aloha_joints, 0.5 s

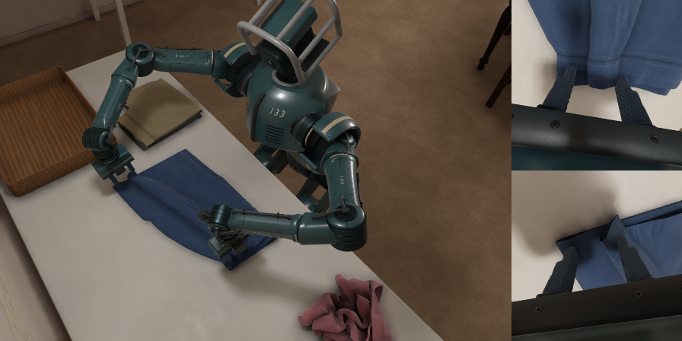R joints 104 31 -117 74 -65 84 -53, 518 -209 819, -20 -1 -98, -98 -1 20, 50. L joints 111 50 -119 110 109 -81 -36, 389 225 822, -21 0 -98, -98 -1 21, 50. Torso joints 261. Base. Camera 727 709 1886, -41 -49 -77, -79 62 2
[1.943, 0.865, -2.075, 1.922, 1.903, -1.408, -0.623, 0.46, 1.820, 0.538, -2.047, 1.298, -1.142, 1.468, -0.934, 0.45, 0.261, 0.000, 0.000, 0.000]

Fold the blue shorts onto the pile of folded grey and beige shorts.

[1.953, 0.903, -2.059, 1.992, 1.624, -1.261, -0.518, 0.46, 1.852, 0.581, -2.057, 1.395, -1.347, 1.220, -0.841, 0.45, 0.262, 0.000, 0.000, 0.000]
